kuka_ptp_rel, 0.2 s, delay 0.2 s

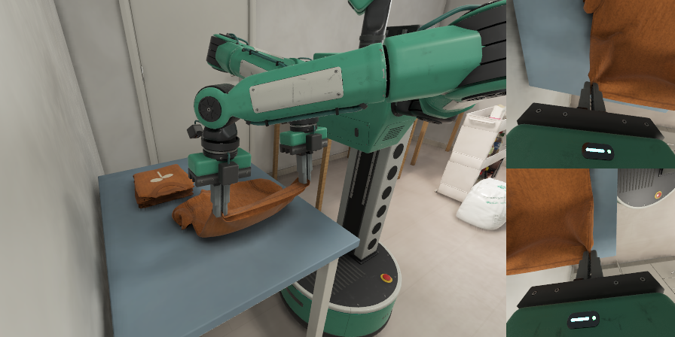R joints 105 1 -100 99 102 -68 6, 446 165 137, 1 18 -98, -100 0 0, 3. L joints 110 29 -117 84 -75 74 -40, 682 171 133, 7 2 -100, -100 0 -7, 3. Torso joints 533. Base. Camera 845 564 433, -47 -76 -44, -85 52 0

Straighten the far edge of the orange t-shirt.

R: PTP_REL {A1 -2.09, A2 -3.50, A3 -1.12, A4 -4.09, A5 -0.77, A6 -0.08, A7 -0.52}
R: GRIP(0.0)
L: PTP_REL {A1 -1.67, A2 1.73, A3 -0.75, A4 0.01, A5 -1.16, A6 -1.23, A7 -1.44}
L: GRIP(3.6)
